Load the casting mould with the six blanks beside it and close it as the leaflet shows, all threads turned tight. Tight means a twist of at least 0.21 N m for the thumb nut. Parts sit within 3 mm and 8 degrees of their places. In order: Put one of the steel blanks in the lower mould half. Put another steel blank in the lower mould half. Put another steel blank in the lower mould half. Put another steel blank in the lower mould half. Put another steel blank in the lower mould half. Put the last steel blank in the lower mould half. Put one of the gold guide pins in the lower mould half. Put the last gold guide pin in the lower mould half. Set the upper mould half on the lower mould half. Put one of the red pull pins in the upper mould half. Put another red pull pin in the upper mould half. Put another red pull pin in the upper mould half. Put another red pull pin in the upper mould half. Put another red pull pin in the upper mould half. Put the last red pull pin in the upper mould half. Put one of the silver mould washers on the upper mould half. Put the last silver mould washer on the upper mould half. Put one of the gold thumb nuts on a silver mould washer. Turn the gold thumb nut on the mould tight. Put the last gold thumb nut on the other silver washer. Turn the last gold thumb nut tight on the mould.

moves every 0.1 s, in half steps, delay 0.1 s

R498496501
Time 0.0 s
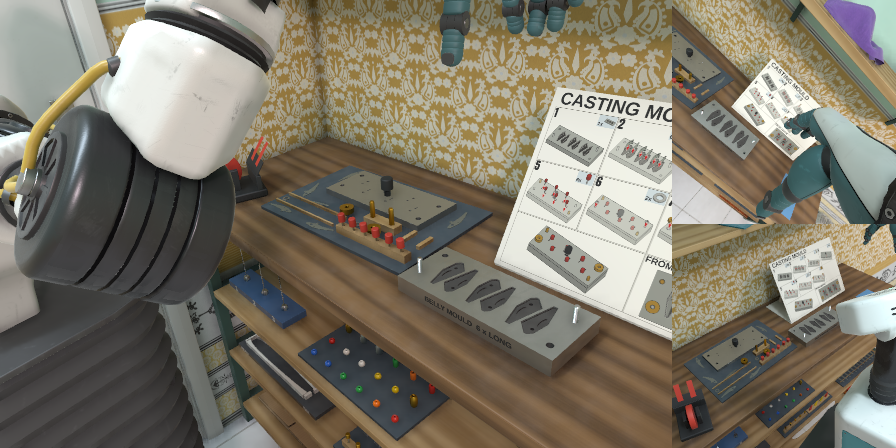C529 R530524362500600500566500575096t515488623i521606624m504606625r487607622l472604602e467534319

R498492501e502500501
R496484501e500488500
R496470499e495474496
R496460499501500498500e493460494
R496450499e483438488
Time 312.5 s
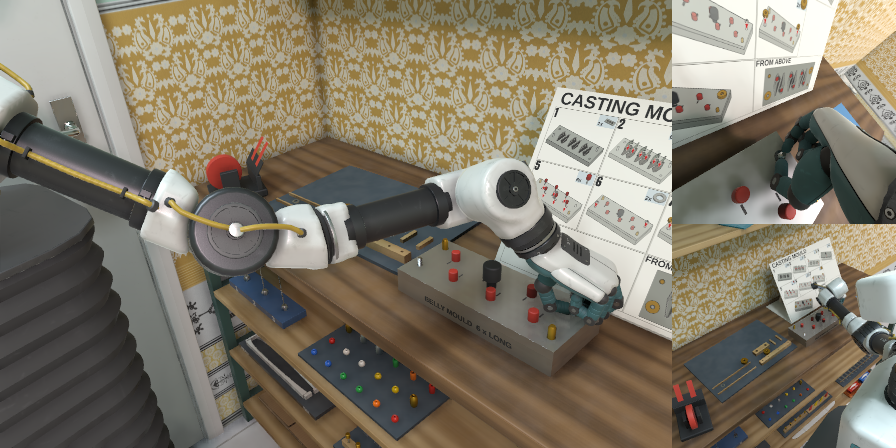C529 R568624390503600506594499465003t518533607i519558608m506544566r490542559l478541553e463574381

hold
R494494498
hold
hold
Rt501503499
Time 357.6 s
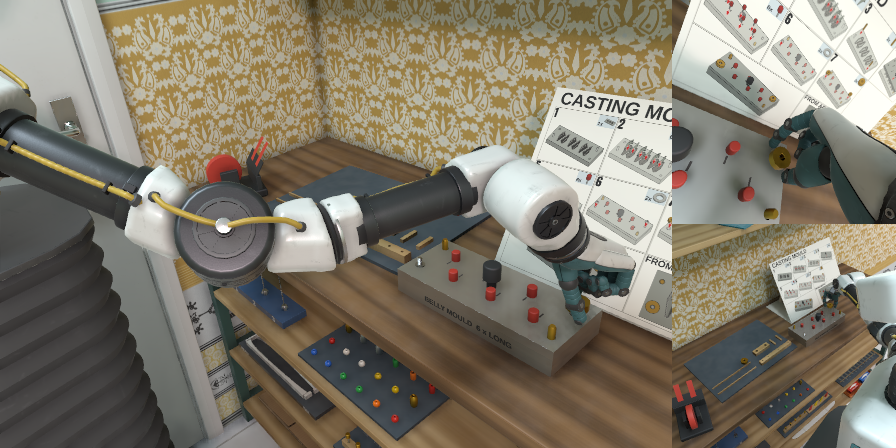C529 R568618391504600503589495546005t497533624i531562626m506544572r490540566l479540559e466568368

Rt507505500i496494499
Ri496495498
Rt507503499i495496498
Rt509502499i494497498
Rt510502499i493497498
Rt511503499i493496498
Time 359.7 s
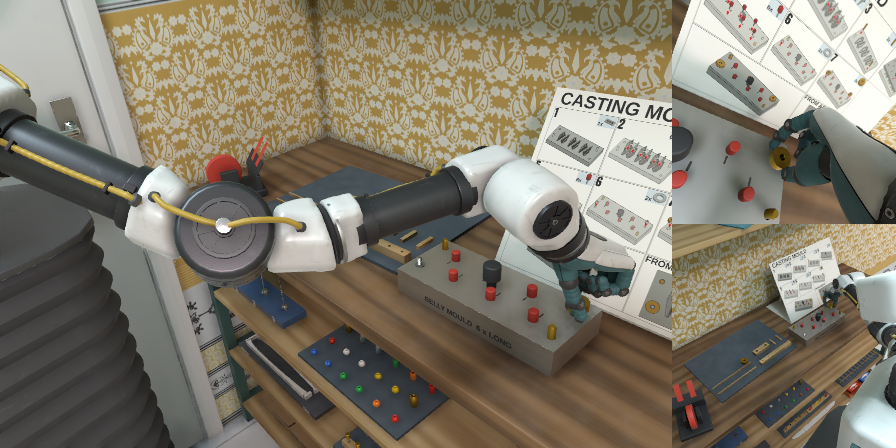C529 R568618391504600503589495546002t499535624i531561625m506544572r490540566l479540559e466568368

Rt507503500i495496499
Rt508503499i494496498
Rt510502499i494496498
Rt511503499i494496498
Rt511504499i493495498
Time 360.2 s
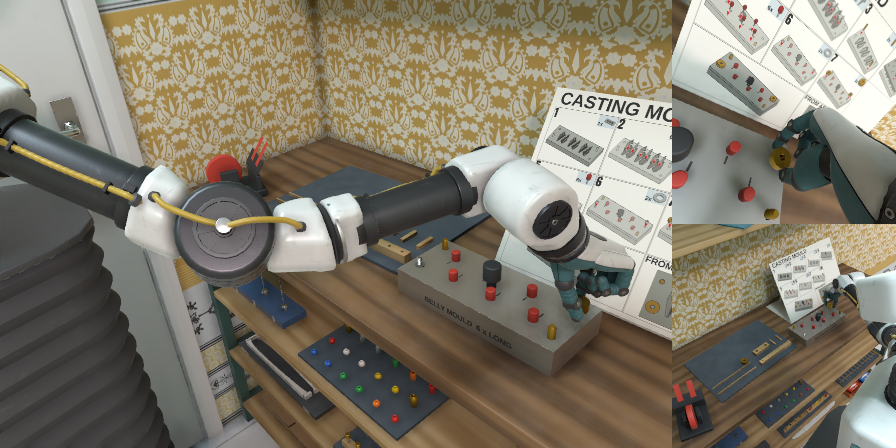C529 R568618391504600503588495546006t502533624i526563626m506544572r490540566l479540559e466568368

Rt511505498i493495498
Rt510506498
Rt505499500i496500500
Rt502497500i498503500
Rt501495500i499505500
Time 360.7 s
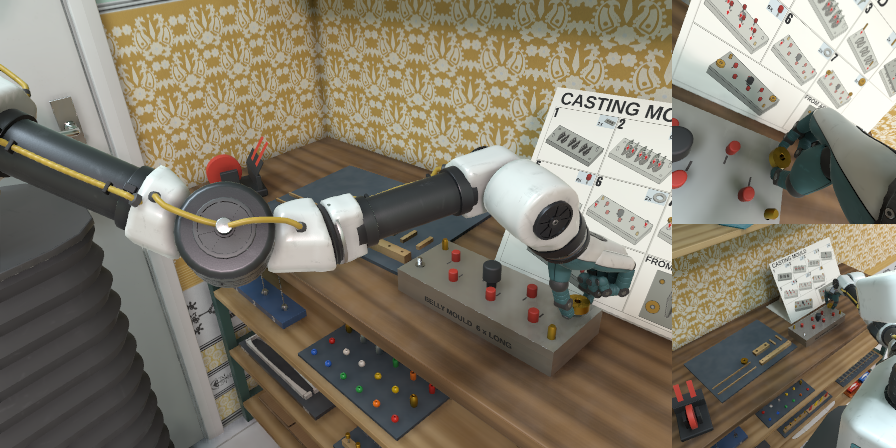C529 R569618391504600503588495546013t514528624i516568626m506544572r490540566l479540559e466568368

Rt499496500i502504500
Rt492499500i508501500
Rt486504500i513496500
Rt484508500i514492500
Rt490509499i509492499
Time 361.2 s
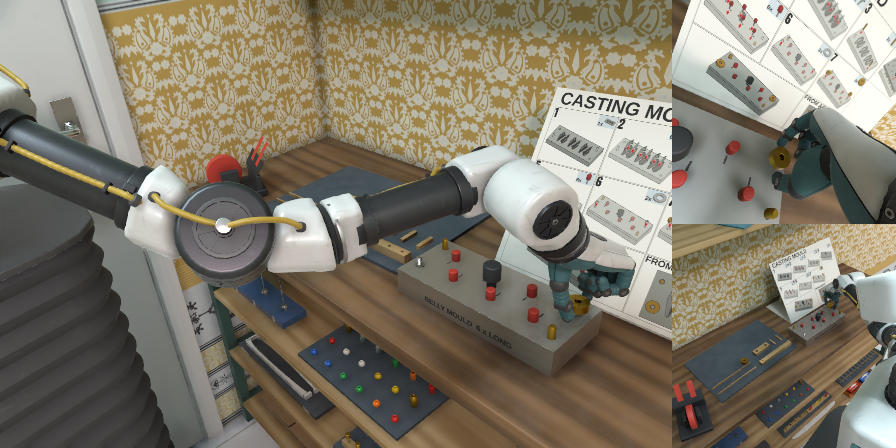C529 R568618391504600503589495546019t509524624i521571626m506544572r490540566l479540559e466568368

Rt499509499i502492499
Rt505509499i496492498
Rt507508500i495492499
Rt507504500i496495499
Rt507503500i496495499
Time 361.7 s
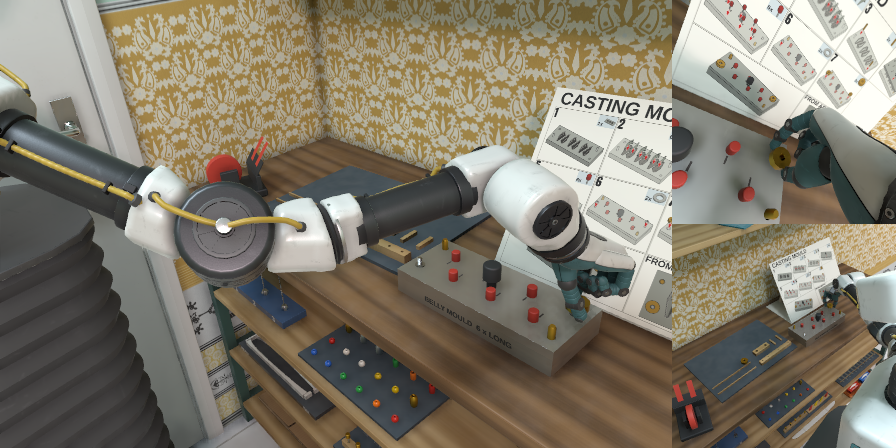C529 R568618391504600503589495546002t499536624i530561625m506544572r490540566l479540559e466568368

Rt508503499i495496498
Rt509502499i494497498
Rt510503499i493497498
Rt511503499i493496498
Rt511505498i493495498
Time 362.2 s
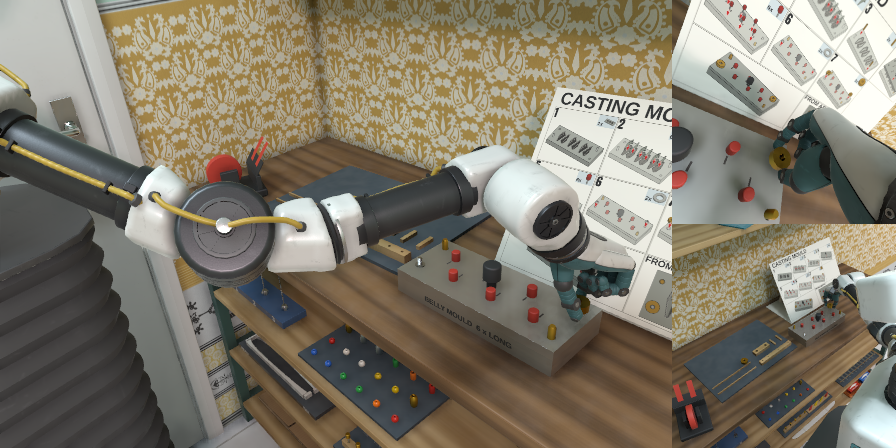C529 R569618391504600503588495546008t504531624i524565626m506544572r490540566l479540559e466568368

Rt510506498i494494498
Rt508507498
Rt504498500i498501500
Rt502496500i499504500
Rt500495500i500505500
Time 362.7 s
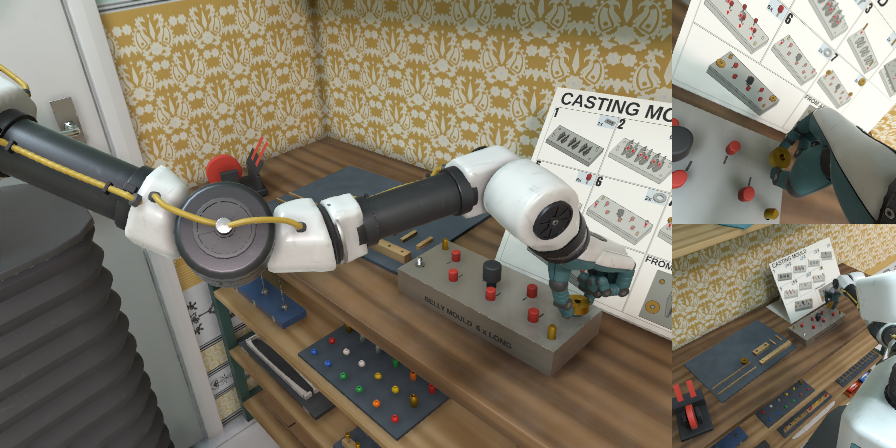C529 R568618391504600503588495546013t514528624i515568625m506544572r490540566l479540559e466568368

Rt494497500i505503500
Rt488502500i512498500
Rt484507500i515494500
Rt487508500i512492500
Rt495508500i504492500
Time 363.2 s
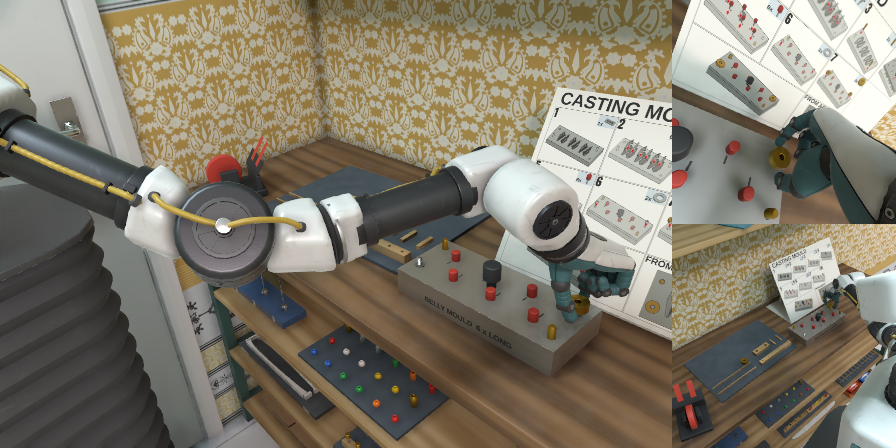C529 R568618391504600503589495546017t506525624i524570626m506544572r490540566l479540559e466568368

Rt503509500i498492499
Rt507509499i495491498
Rt507505500i495494499
Rt507504500
Rt507503500i495496499
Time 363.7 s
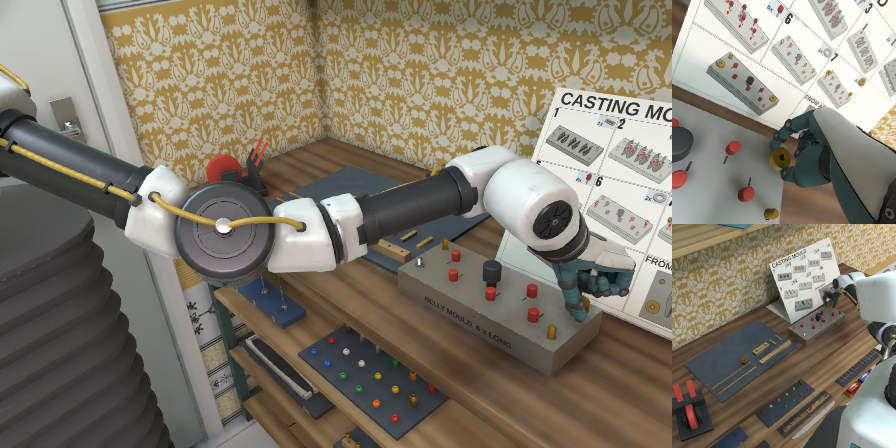C529 R569618391504600503589495546002t500535624i530561625m506544572r490540566l479540559e466568368

Rt509503499i495496498
Rt510503499i494497498
Rt511503499i493496498
Rt511504498i493495498
Rt510505498i493494498
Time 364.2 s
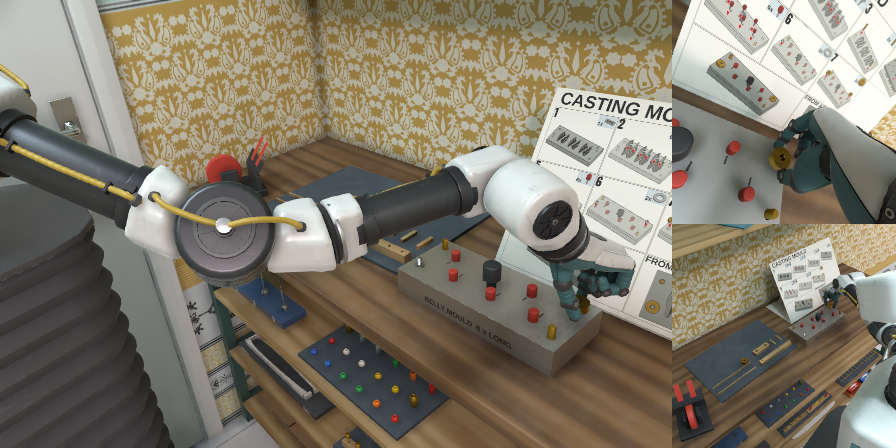C529 R568618391504600503588495546009t505531624i523565626m506544572r490540566l479540559e466568368

Rt509507498i495493498
Rt504499500i496501500
Rt503497500i499503500
Rt501495500i499505500
Rt497497500i503503500
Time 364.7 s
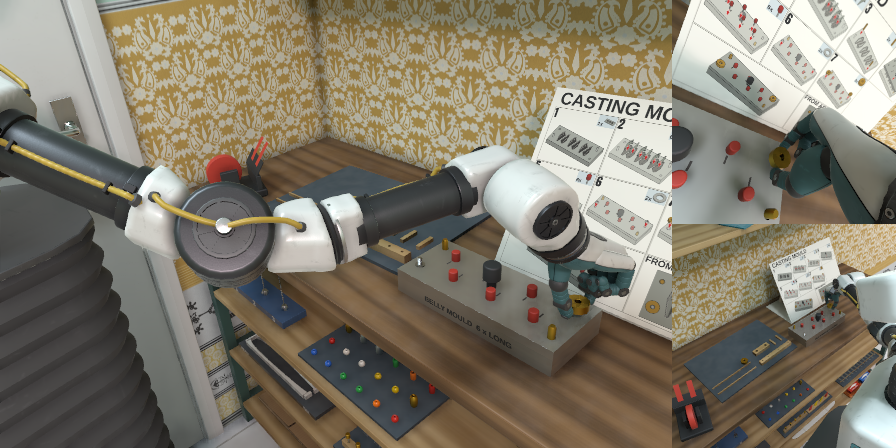C529 R568618391504600503588495546014t514527624i515568626m506544572r490540566l479540559e466568368

Rt490500500i509500500
Rt485505500i514495500
Rt485508500i514493500
Rt492508499i508492499
Rt500509500i500492499
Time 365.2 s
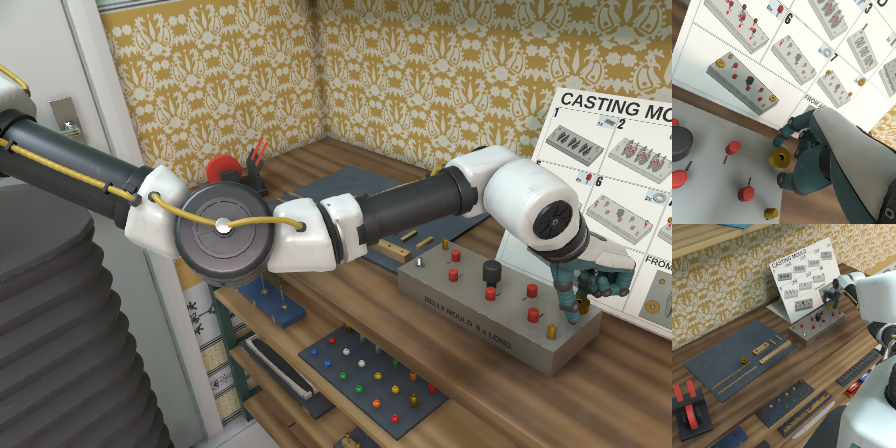C529 R568618391504600503589495546013t499528625i529567626m506544572r490540566l479540559e466568368

Rt506509499i496492498
Rt507508499i495492498
Rt507504500i496495499
Rt507503500i495496499
Rt508502500i495496499
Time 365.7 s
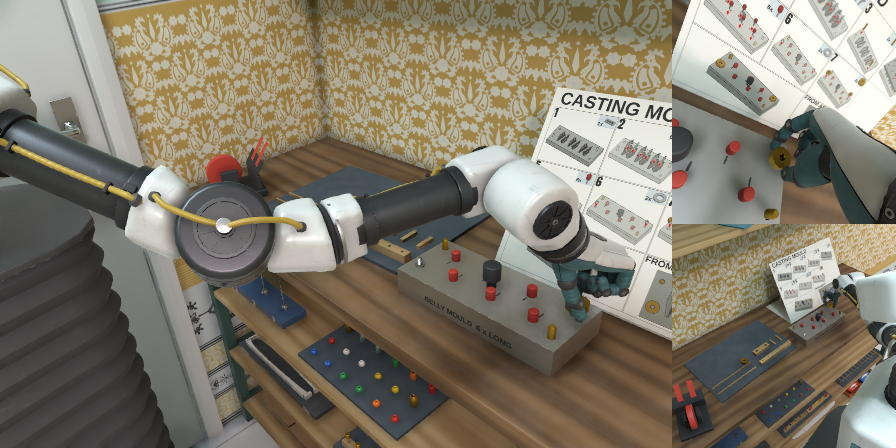C529 R569618391504600503589495546002t500535624i529561625m506544572r490540566l479540559e466568368

Rt509502499i494497498
Rt510503499i493496498
Rt511504498i493496498
Rt511505498i493495498
Rt510506498i495494498
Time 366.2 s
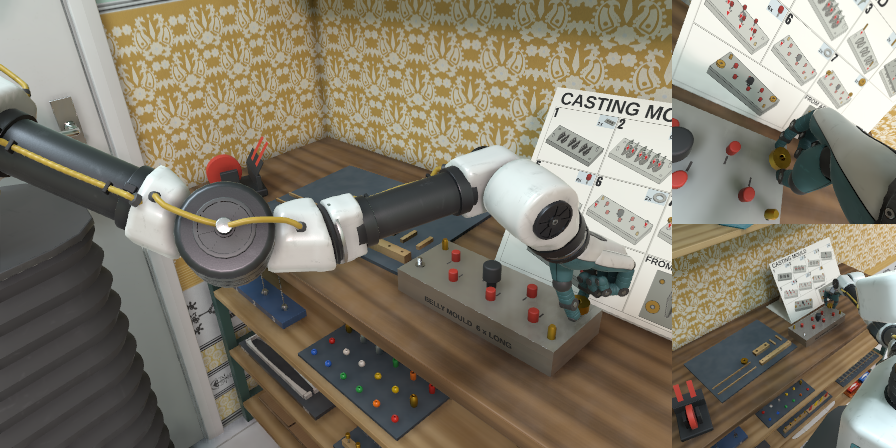C529 R568618391504600503588495546010t506530624i521566626m506544572r490540566l479540559e466568368

Rt508507498i497493498
Rt503498500i498502500
Rt501495500i499505500
Rt499495500i501504500
Rt493498500i506502500
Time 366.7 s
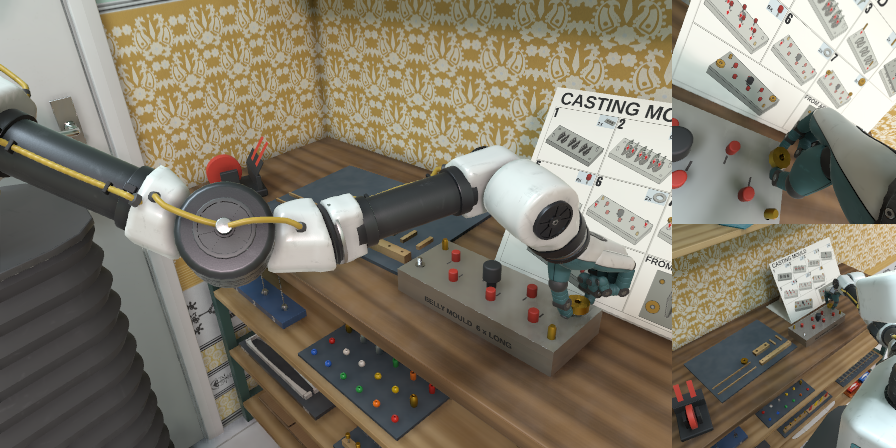C529 R569618391504600503588495546014t514527624i515568625m506544572r490540566l479540559e466568368

Rt487503500i512497500
Rt485507500i515493500
Rt489509500i511492500
Rt496509500i503492500
Rt504509500i497492499
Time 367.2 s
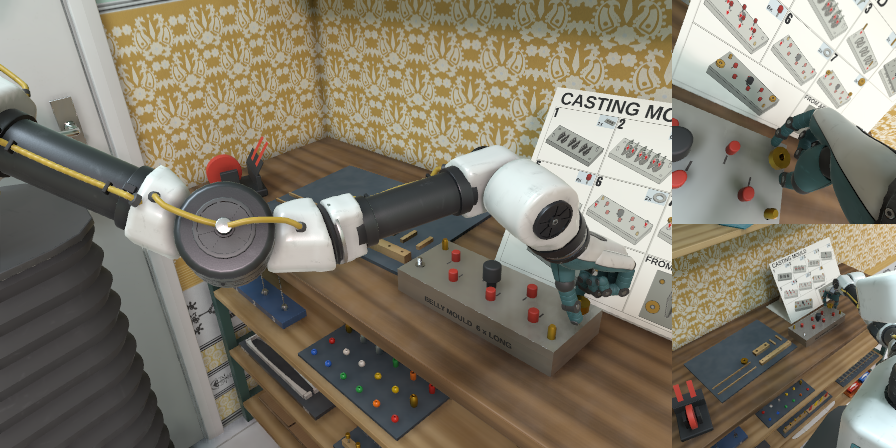C529 R568618391504600503589495546010t498529624i532565626m506544572r490540566l479540559e466568368

Rt507509499i494492498
Rt507504500
Rt507503500i496495499
Rt508503499i496496498
Rt509502499i495496498
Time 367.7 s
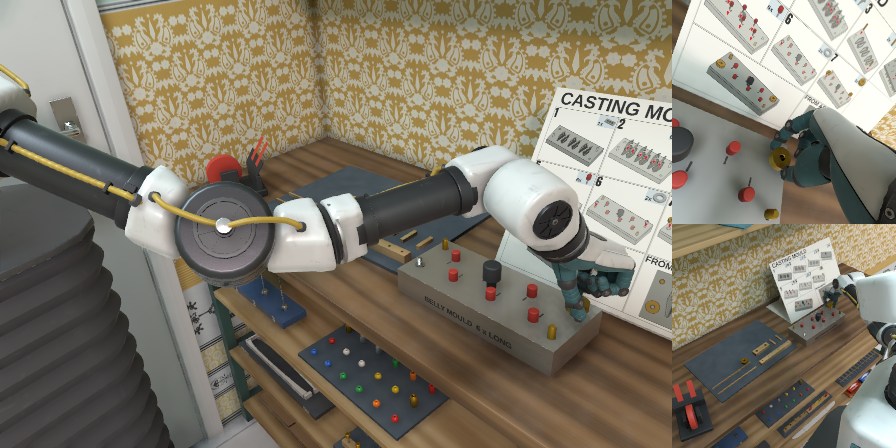C529 R568618391504600503588495546002t500535624i529561626m506544572r490540566l479540559e466568368

Rt510503499i493497498
Rt511503499i493496498
Rt511504498i493495498
Rt510506498i494494498
Rt508507498i495493498
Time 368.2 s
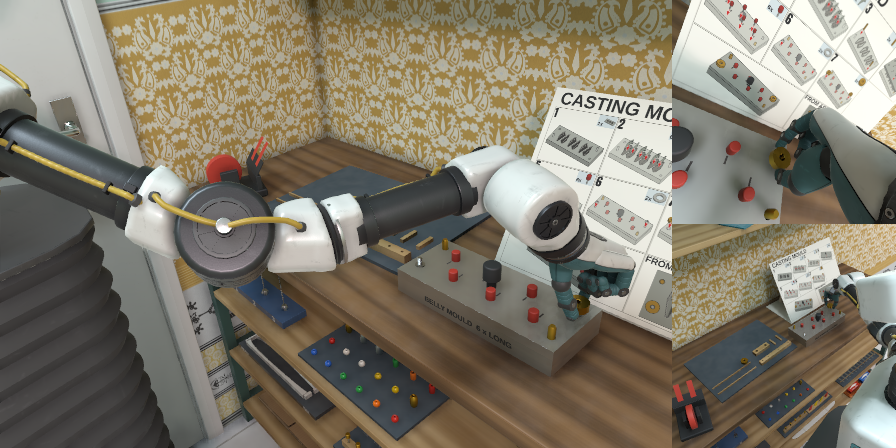C529 R568618391504600503588495546010t507530624i522566626m506544572r490540566l479540559e466568368

Rt504499500i497501500
Rt502496500i498504500
Rt501495500i500505500
R496496501t496497500i504503500
Rt489501500i510499500
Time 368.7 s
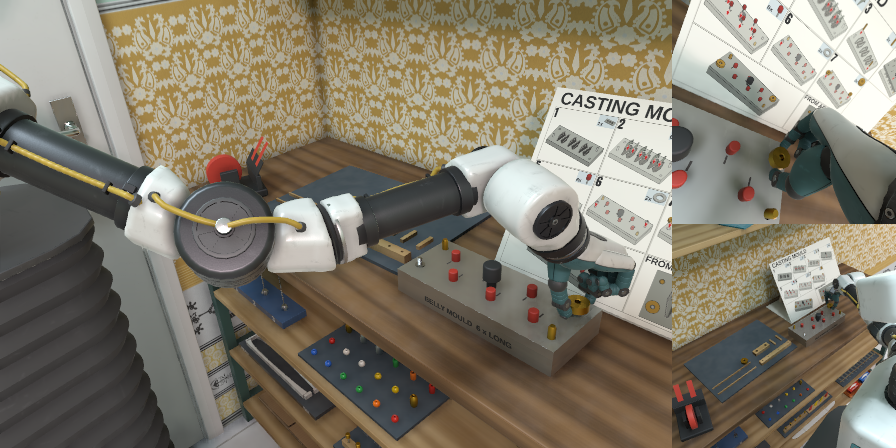C529 R568618391504600503588495546016t514526624i515570626m506544572r490540566l479540559e466568368

Rt484506500i514494500
Rt486508500i513492500
Rt494508500i507492500
Rt502509500i500492499
Rt506509499i495491498
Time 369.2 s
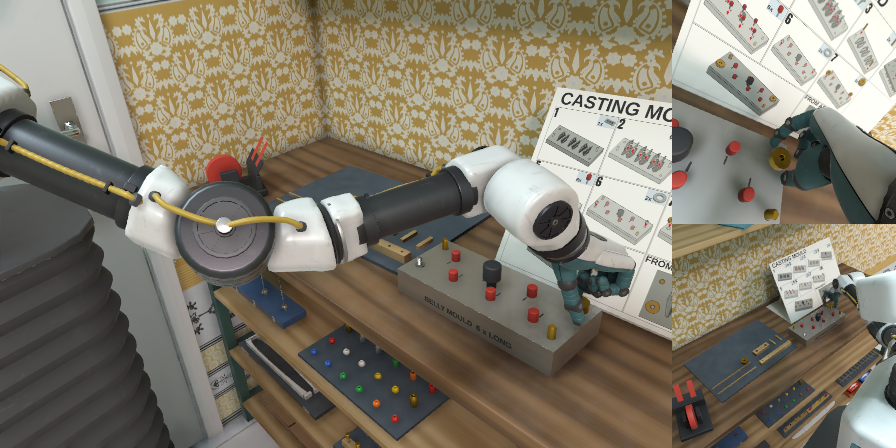C529 R569618391504600503589495546008t497531624i532564626m506544572r490540566l479540559e466568369

Rt508506500i495494499
hold
Rt507503500i495496499
Rt508503499i494497498
Rt510503499i494497498
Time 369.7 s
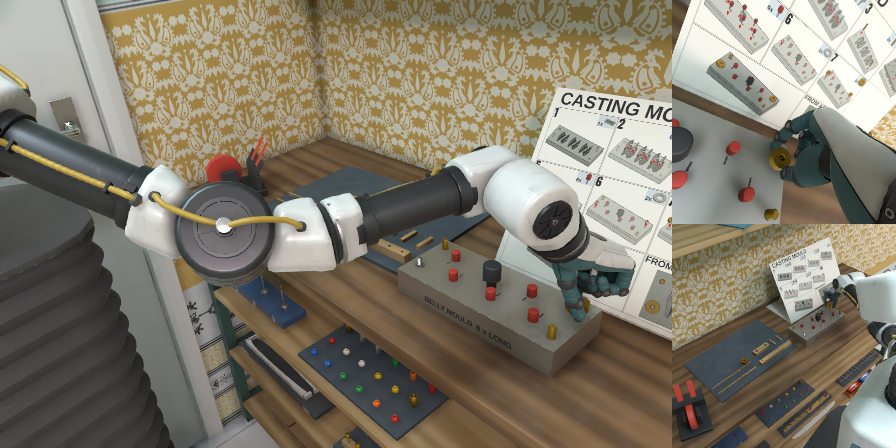C529 R569618391504600503588495546003t500535624i529561626m506544572r490540566l479540559e466568369

Rt511503499i494496498
Rt511504498i493496498
Rt511505498i493495498
Rt509507498i494494498
Rt505500500i496501500
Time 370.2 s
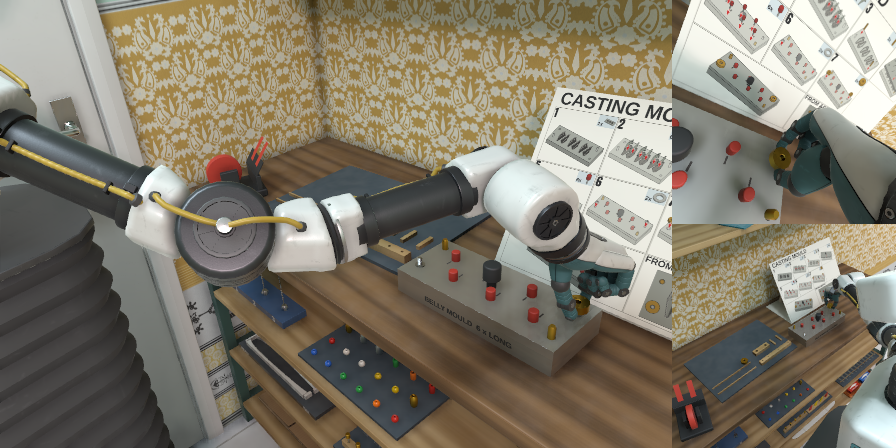C529 R569618391504600503588495546011t508529624i520566626m506544572r490540566l479540559e466568369

Rt503498500i498503500
Rt502496500i500505500
Rt498496500i502504500
Rt492499500i508501500
Rt486504500i513496500
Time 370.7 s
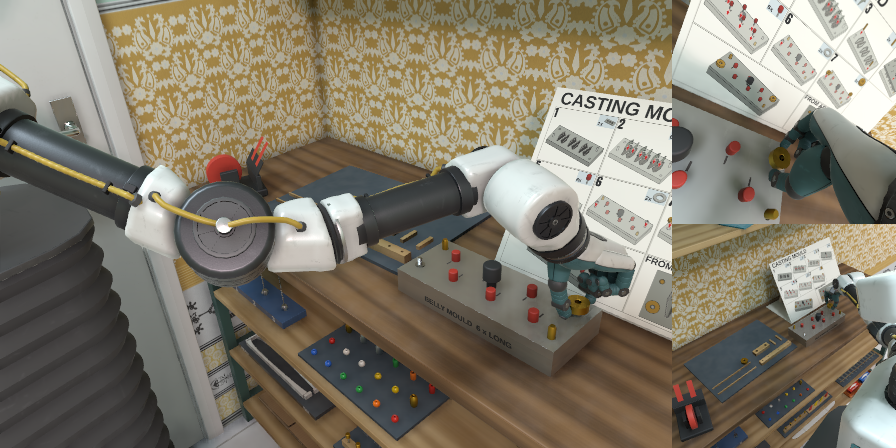C529 R569618391504600503588495546018t514524624i516571626m506544572r490540566l479540559e466568369

Rt485508500i515493500
Rt490508500i509492500
Rt498508499i502492499
Rt505509499i496491498
Rt507509499i494492498
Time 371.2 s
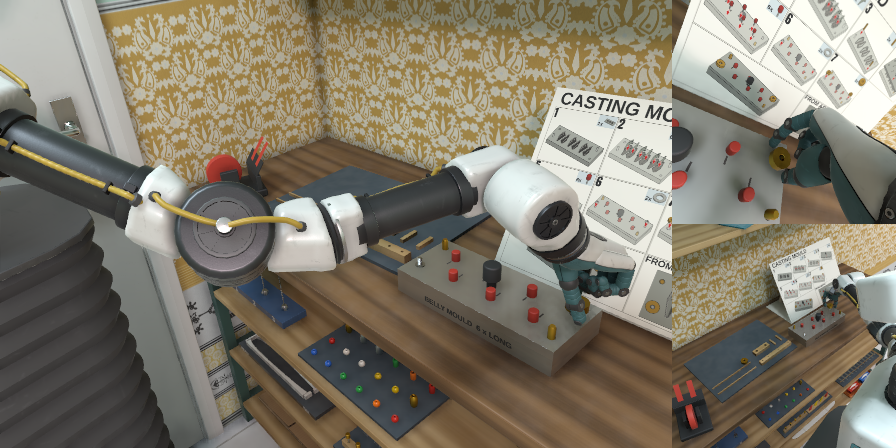C529 R569618391504600503589495546006t497532624i532563626m506544572r490540566l479540559e466568369

Rt507504500i496495499
Rt507503500i496496499
Rt508503500i495496499
Rt509502499i494497498
Rt510503499i493497498
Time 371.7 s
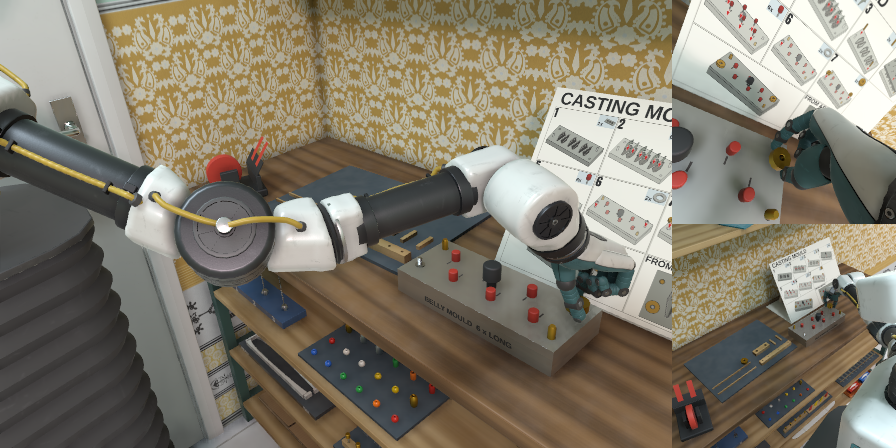C529 R569618391504600503588495546004t501534624i528562626m506544572r490540566l479540559e466568369

R494496498t511504499i493496498
Rt511505498i493495498
Rt511506498i495494498
Ri497493498
Rt504498500i498501500
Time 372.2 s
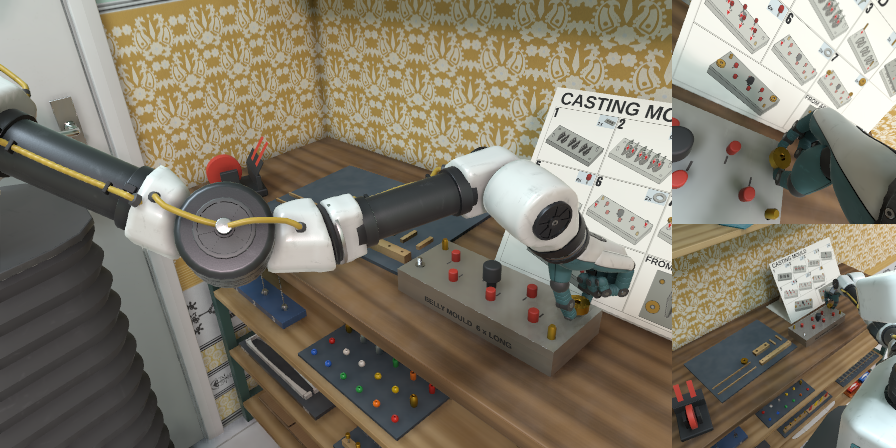C529 R568618391504600503588495546012t510529624i518567626m506544572r490540566l479540559e466568368

Rt502495500i499504500
Rt500495500i500504500
Rt495497500i505503500
Rt488502500i511499500
Rt484507500i514494500
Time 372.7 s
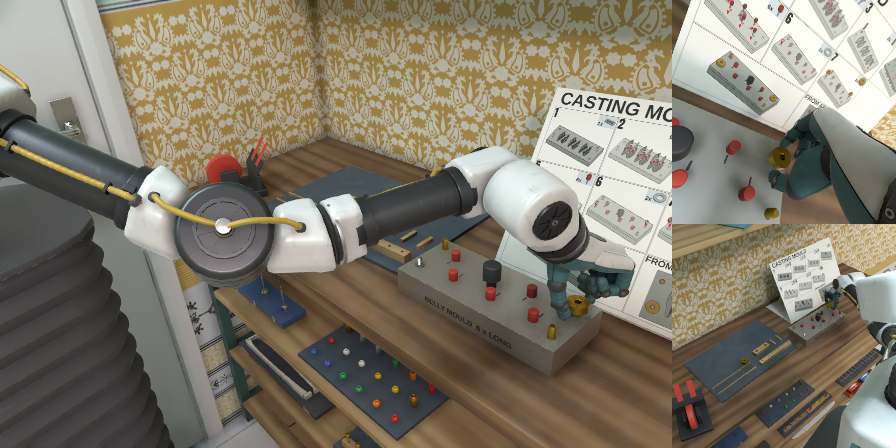C529 R568618391504600503588495546019t514524624i516571625m506544572r490540566l479540559e466568368

Rt487508500i512492500
Rt495509500i505492500
Rt503509500i499492499
Rt507509499i495491498
Rt507505500i495494499
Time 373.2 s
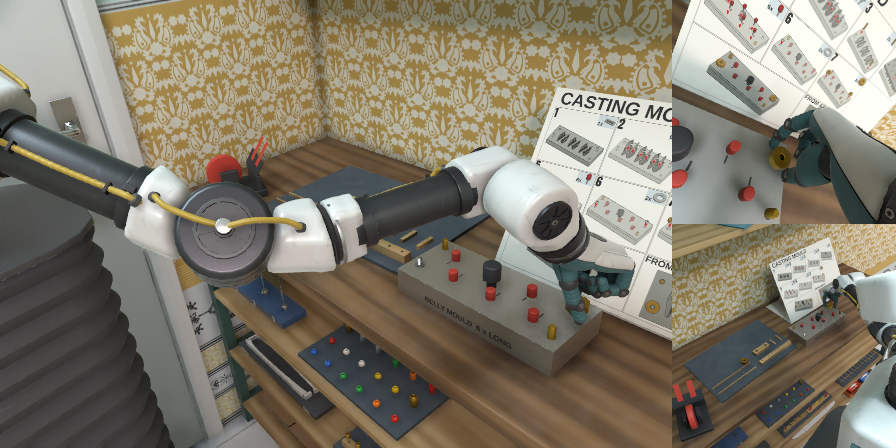C529 R568618391504600503589495546006t497533624i532563626m506544572r490540566l479540559e466568368

Rt506503500
Rt507503499i495496498
Rt508503499i494496498
Rt510502499i494497498
Rt511503499i493496498
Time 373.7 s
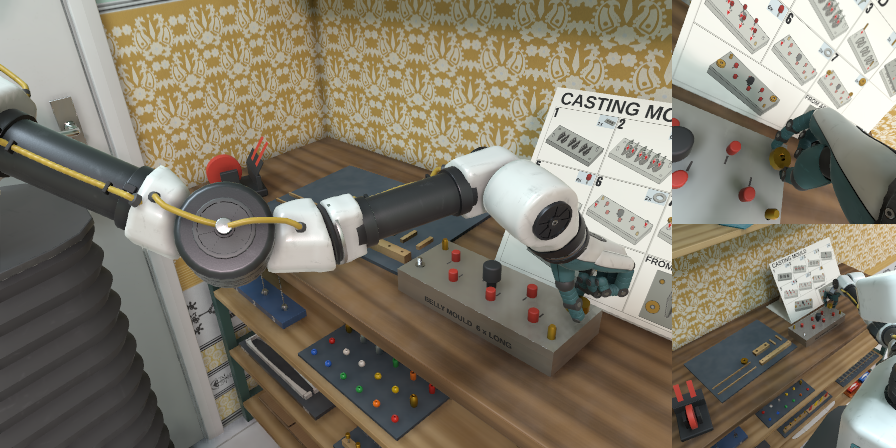C529 R568618391504600503588495546004t501534624i528562626m506544572r490540566l479540559e466568368

Rt511504499i493495498
Rt510506498i493494498
Rt509507498i495493498
Rt505499500i497501500
Rt503497500i499503500
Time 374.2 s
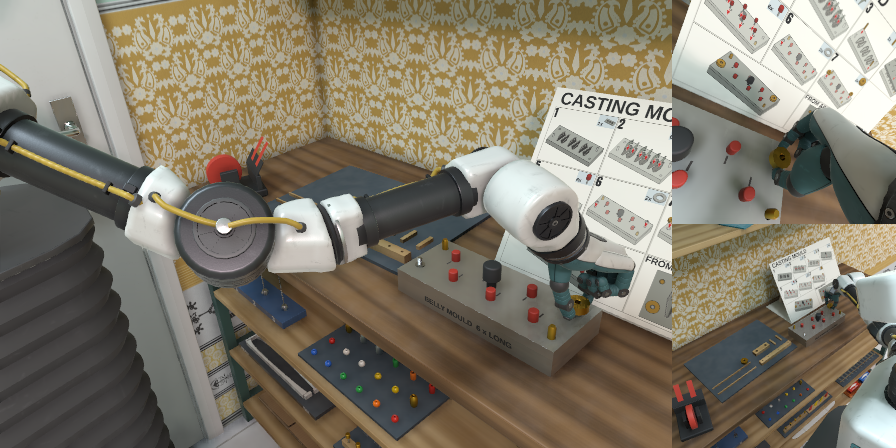C529 R568618391504600503588495546012t512528624i516567626m506544572r490540566l479540559e466568368

Rt501495500i500505500
Rt497496500i503503500
Rt490500500i509500500
Rt485505500i514495500
Rt485508500i514492500
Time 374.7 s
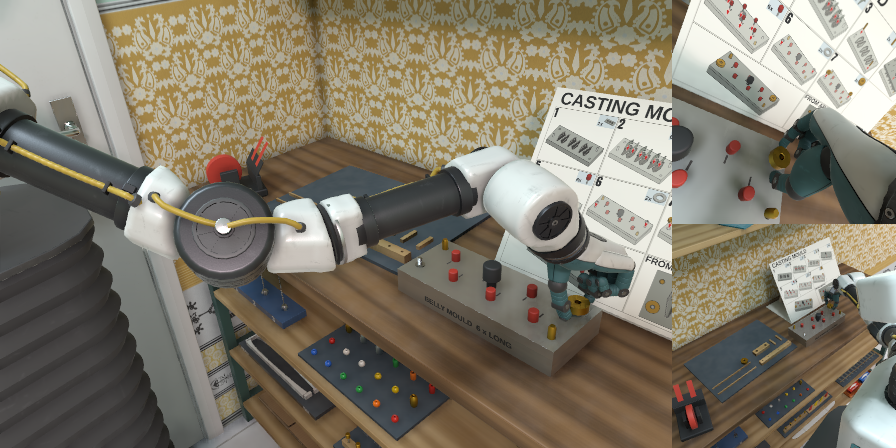C529 R568618391504600503589495546019t513524624i517572626m506544572r490540566l479540559e466568368

Rt492508499i508492499
Rt500509499i500492499
Rt506509499i495492498
Rt507508500i495492499
Rt507504500i496495499
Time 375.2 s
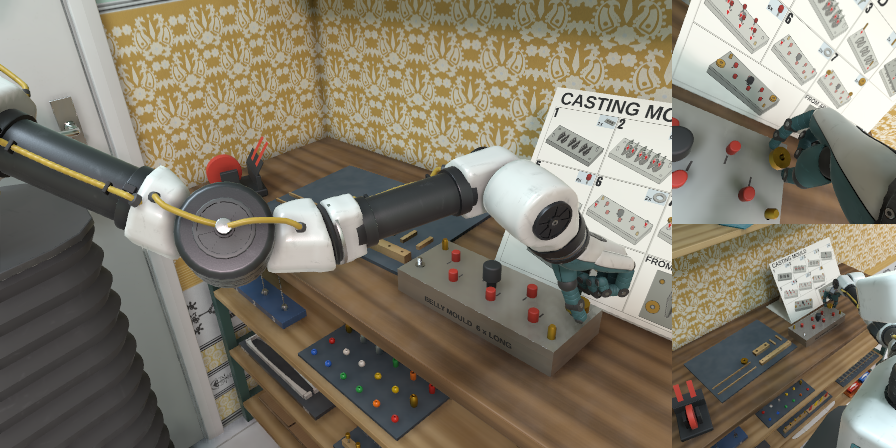C529 R568618391504600503589495546002t499535624i531561625m506544572r490540566l479540559e466568368

Rt507503500i496496499
Rt508503499i495496498
Rt509502499i494496498
Rt510503499i493496498
Rt511504499i492496498
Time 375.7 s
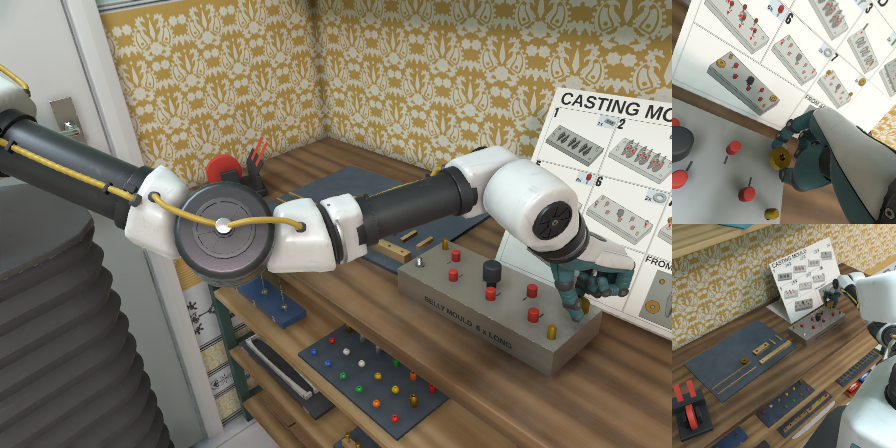C529 R568618391504600503588495546006t503533624i527563626m506544572r490540566l479540559e466568368

Rt511505499i493495498
Rt510506498i494494498
Rt508507498
Rt504498500i498502500
Rt502495500i499505500
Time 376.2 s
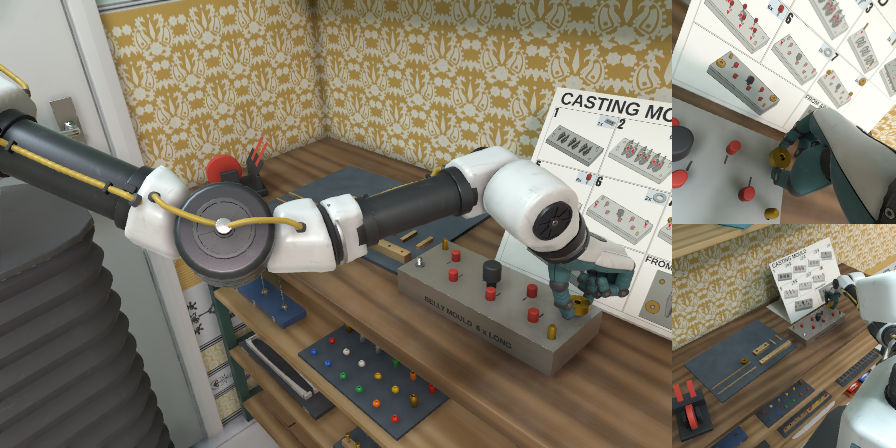C529 R568618391504600503588495546012t513528624i516567625m506544572r490540566l479540559e466568368

Rt499495500i501504500
Rt493498500i506502500
Rt486503500i512497500
R496496501t485507500i515493500
Rt489509500i511492500
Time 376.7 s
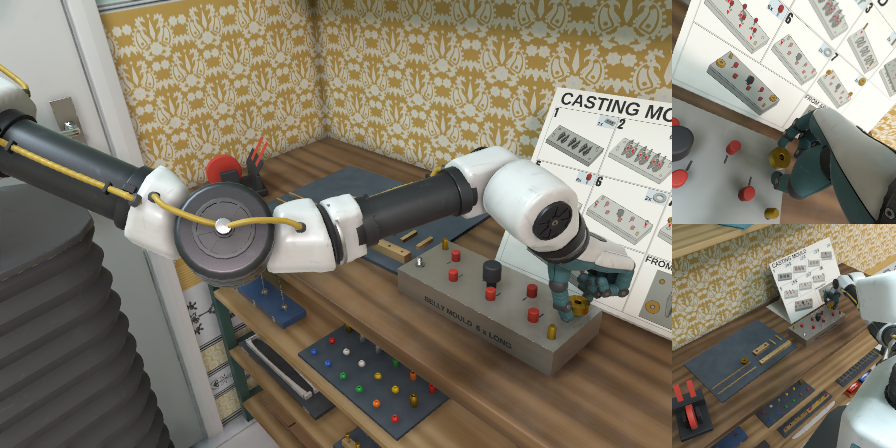C529 R568618391504600503589495546018t507525624i522571626m506544572r490540566l479540559e466568368

Rt497508499i504492499
Rt504509499i497492499
Rt507509499i494491498
Rt507504500i495494499
Ri496495499
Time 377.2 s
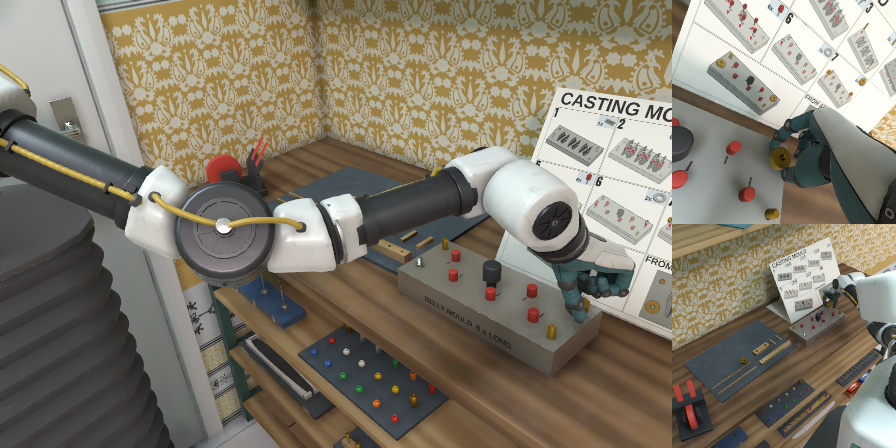C529 R568618391504600503589495546002t499535624i530561625m506544572r490540566l479540559e466568369

Rt507503500i495496499
Rt509503499i494497498
Rt510503499i493497498
Rt511503499i493496498
Rt511504499i493495498
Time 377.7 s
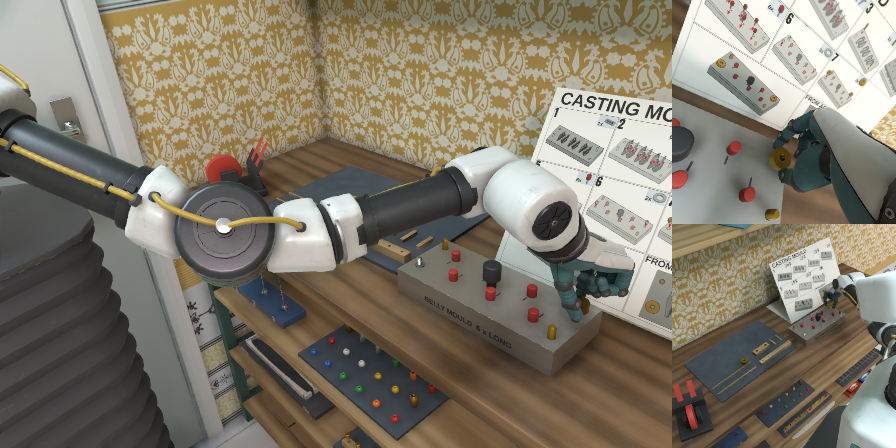C529 R568618391504600503588495546007t503532624i524564626m506544572r490540566l479540559e466568369

Rt511506498i494494498
Rt509507498
Rt504499500i497501500
Rt502496500i499504500
Rt501495500i500505500
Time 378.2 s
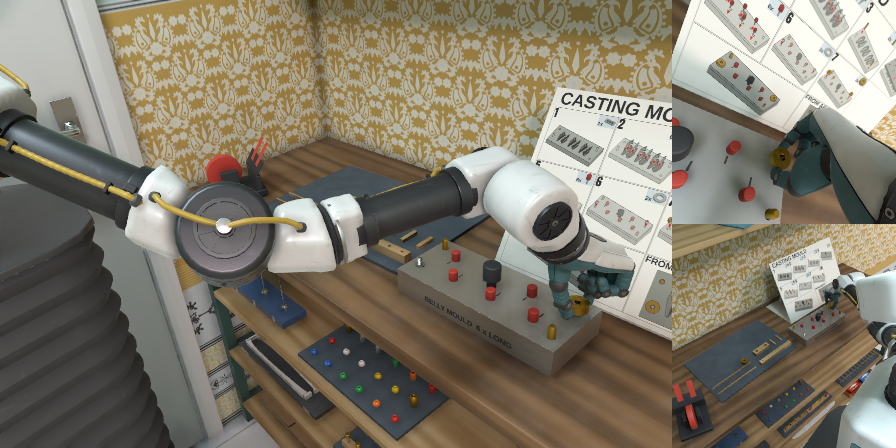C529 R568618391504600503588495546013t513528624i515568626m506544572r490540566l479540559e466568369

Rt496497500i504503500
Rt489501500i510499500
Rt485506500i514494500
Rt486508500i513492500
Rt494508499i507492499
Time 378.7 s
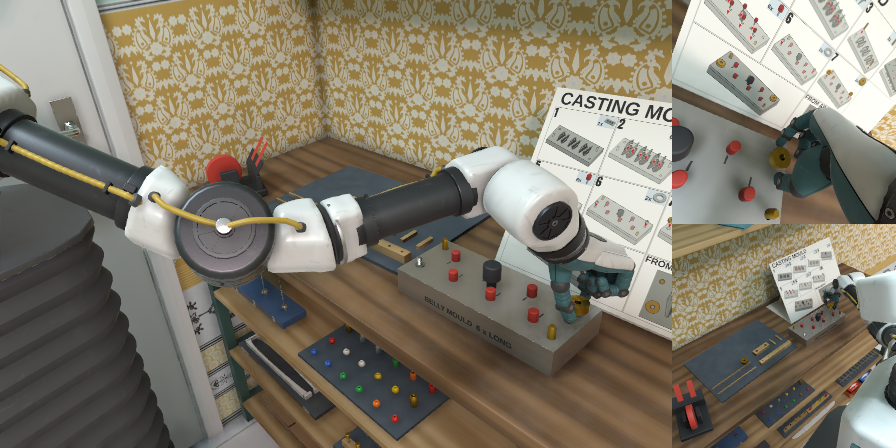C529 R568618391504600503589495546016t504526624i525569626m506544572r490540566l479540559e466568369

Rt502509499i500492499
Rt507509499i495492498
Rt507505500
Rt506504500i495495499
Rt507503500i495496499
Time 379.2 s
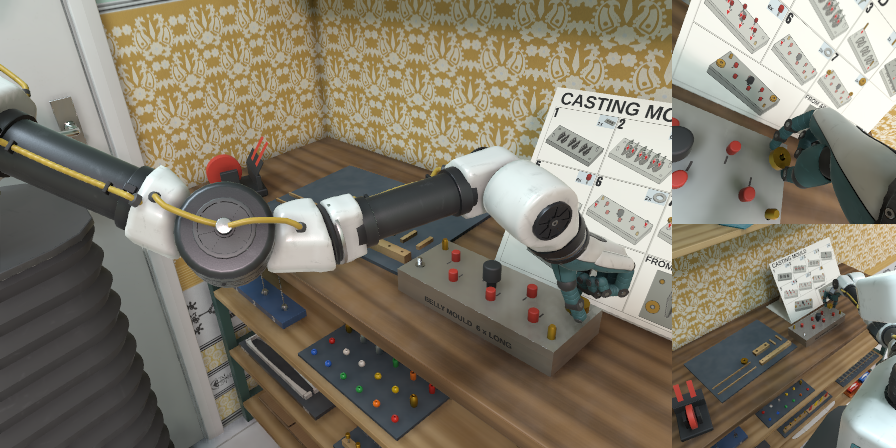C529 R568618391504600503589495546002t500535624i530561625m506544572r490540566l479540559e466568369

Rt508503500i494496499
Rt510502499i494497498
Rt511503499i494496498
Rt511504498i493496498
Rt511505498i494495498
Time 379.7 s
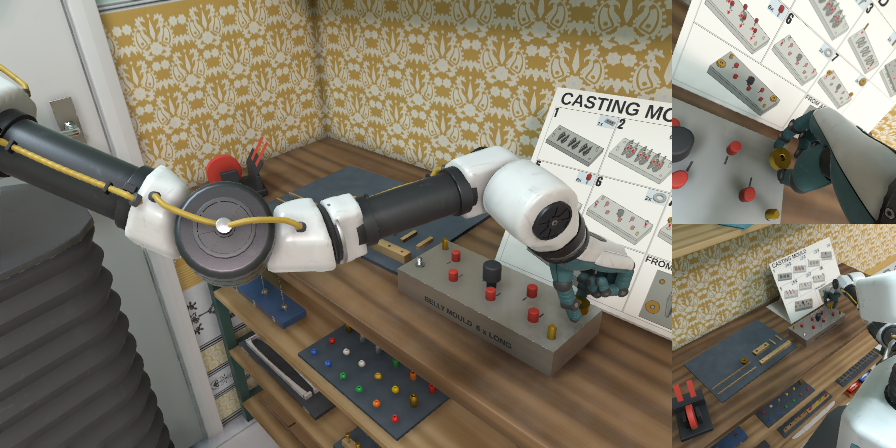C529 R568618391504600503588495546009t505531624i523565626m506544572r490540566l479540559e466568369

Rt510507498i495494498
Rt505499500i496501500
Rt503497500i498503500
Rt501495500i499505500
Rt498496500i502503500
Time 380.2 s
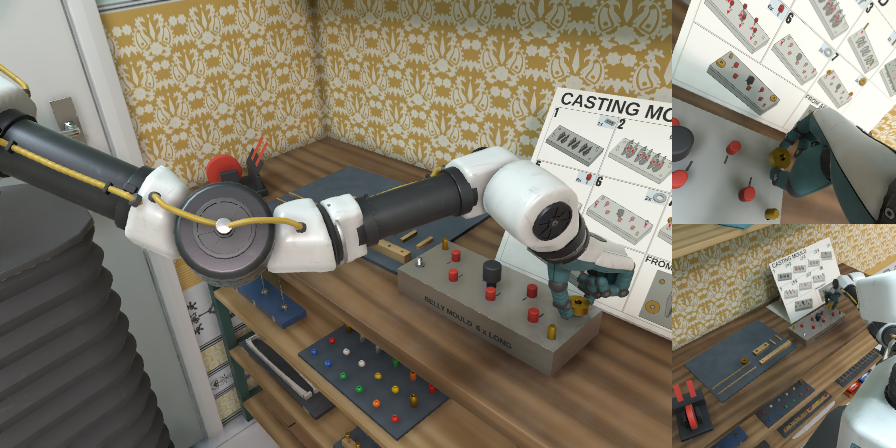C529 R568618391504600503588495546014t514527624i515569626m506544572r490540566l479540559e466568368

Rt492499500i508501500
Rt486504500i513496500
Rt485508500i514493500
Rt490509500i509492500
Rt498509500i502492499
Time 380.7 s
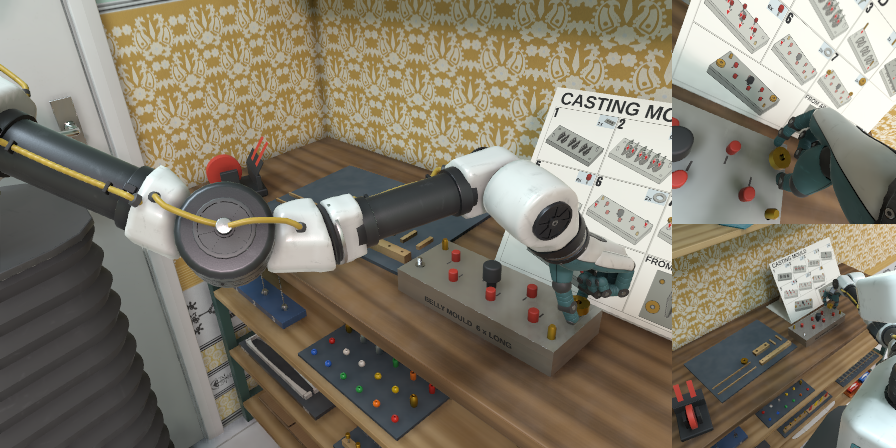C529 R568618391504600503589495546014t501527624i529568626m506544572r490540566l479540559e466568369

Rt505509499i497491498
Rt507508499i494492498
Rt507504500i496495499
Rt507503500i496496499
Rt508503500i495496499
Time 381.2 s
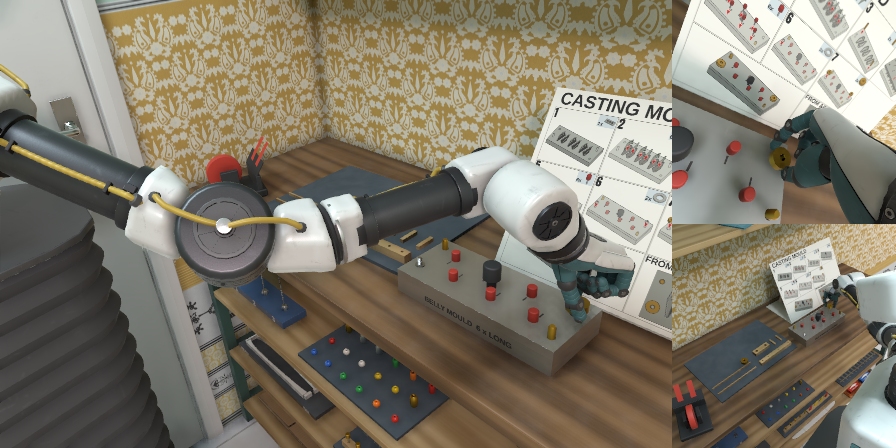C529 R568618391504600503589495546002t499535624i529561625m506544572r490540566l479540559e466568369

Rt509502499i494497498
Rt510503499i493497498
Rt511504498i493496498
Rt511505498i493495498
Rt510506498i494494498
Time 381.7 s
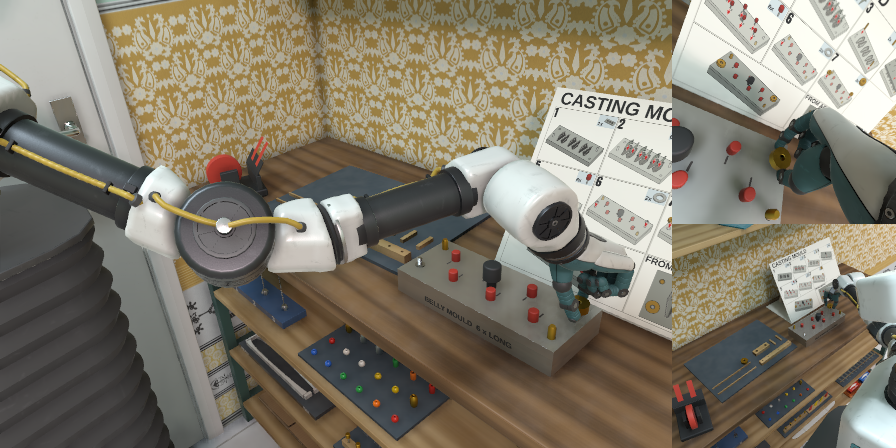C529 R568618391504600503588495546010t506530624i522566626m506544572r490540566l479540559e466568369

Rt508507498
Rt504499500i498502500
Rt502496500i499505500
Rt500495500i500505500
Rt495497500i505502500
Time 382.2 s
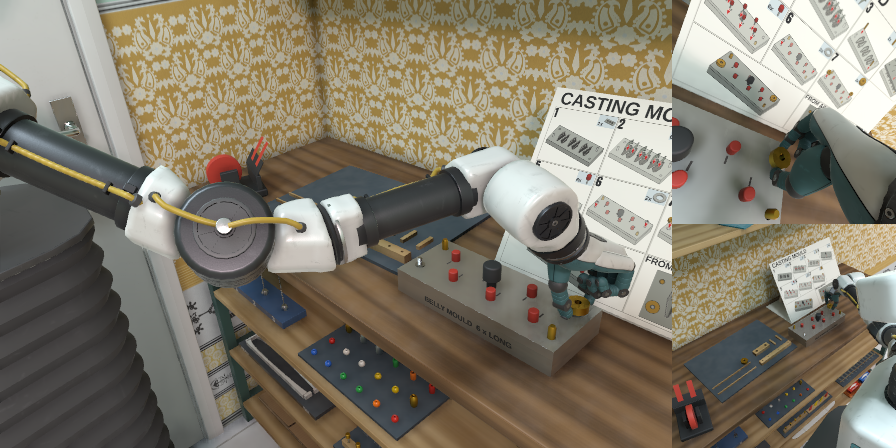C529 R568618391504600503588495546015t514527624i515569625m506544572r490540566l479540559e466568368

Rt488502500i511498500
Rt485507500i515494500
Rt487508500i512492500
Rt495508500i505492500
Rt502509500i498492499
